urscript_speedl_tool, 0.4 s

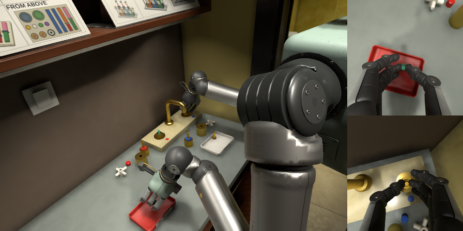R 10 593 1046, -29 88 38, 75 -4 66, 6, tips 0 -9 144, 23 21 146, 0 15 145, -23 21 146. L -126 620 505, -44 87 22, 44 0 90, 5, tips 0 9 144, 23 -21 147, 0 -14 145, -23 -21 147. Base. Camera 664, -5 51 86, 100 9 0

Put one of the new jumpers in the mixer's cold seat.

speedl(in_tool([0.001, -0.001, 0.001, 0.00, 0.00, 0.00]), a=5) # right
rq_move(255) # right
set_thumb([0.000, 0.000, 0.000]) # right
set_index([0.000, 0.000, 0.000]) # right
set_middle([0.000, 0.000, 0.000]) # right
set_ring([0.000, 0.000, 0.000]) # right
speedl(in_tool([0.001, 0.000, 0.001, 0.00, 0.00, 0.00]), a=5) # left
rq_move(255) # left
set_thumb([0.000, 0.000, 0.000]) # left
set_index([0.000, 0.000, 0.000]) # left
set_middle([0.000, 0.000, 0.000]) # left
set_ring([0.000, 0.000, 0.000]) # left
set_base([0.000, 0.000, 0.000])
